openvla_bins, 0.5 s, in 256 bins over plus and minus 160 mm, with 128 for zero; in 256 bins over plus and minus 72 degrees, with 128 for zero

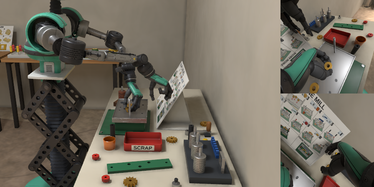R 96 21 1528, 0 94 33, 98 -5 17, 50, tips 15 14 124, 24 79 125, 6 79 125, -10 40 66, -22 39 60. L -61 77 1603, -36 93 9, -78 -35 51, 19, tips 16 -27 124, 24 -62 125, 6 -62 124, -10 -43 56, -22 -42 51. Base. Camera 692, 0 -95 -33

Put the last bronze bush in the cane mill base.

128 128 128 128 128 128 132 128 128 128 128 128 128 128 128 128 128 128 128 128 128 128 127 129 128 128 128 128 12 128 128 128 128 128 128 128 128 128 128 128 128 128 128 128 128 128 128
